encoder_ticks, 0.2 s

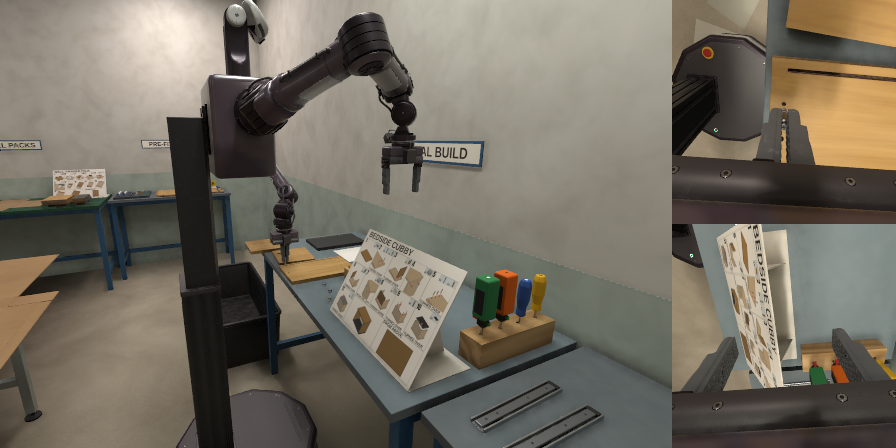R joints 130 57 -127 112 -80 18 50, 445 -291 413, 0 0 -100, 100 0 0, 90. L joints 52 58 -113 113 -41 -37 42, 237 227 61, -1 0 -100, 100 0 -1, 4. Torso joints 926. Base. Camera -141 -1109 556, 41 88 -24, 91 -42 0
3530,2692,603,3319,1134,2257,2615,90,2645,2709,758,3333,1578,1626,2527,4,926,0,0,2048

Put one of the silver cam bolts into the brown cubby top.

3530,2692,603,3319,1134,2257,2616,90,2637,2708,753,3327,1598,1622,2514,0,926,0,0,2048
